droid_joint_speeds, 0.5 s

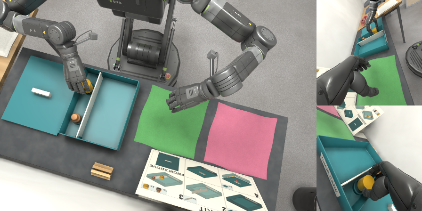R joints 70 50 -65 138 41 -80 53, 430 -105 72, 15 3 -99, 87 46 15, 39, tips 15 20 124, 22 73 126, 4 74 125, -12 67 122, -28 69 109. L joints 59 68 -26 109 106 -88 -33, 430 300 152, 0 0 -100, -35 94 0, 70, tips 15 -4 125, 21 -89 126, 4 -89 125, -13 -90 121, -27 -92 108. Torso joints 185. Base. Camera 685 261 982, -25 -5 -97, -23 97 0

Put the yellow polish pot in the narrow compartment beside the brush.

[-0.04, 0.00, -0.01, -0.01, 0.02, 0.01, 0.00, 0.75, 0.000, 0.000, 0.000, 0.000, 0.000, 0.000, 0.000, 0.000, 0.000, 0.000, 0.000, 0.000, 0.000, 0.000, 0.000, 0.00, 0.00, 0.00, 0.00, 0.00, 0.00, 0.00, 0.27, 0.000, 0.000, 0.000, 0.000, 0.000, 0.000, 0.000, 0.000, 0.000, 0.000, 0.000, 0.000, 0.000, 0.000, 0.000, 0.000, 0.000, 0.000, 0.000]
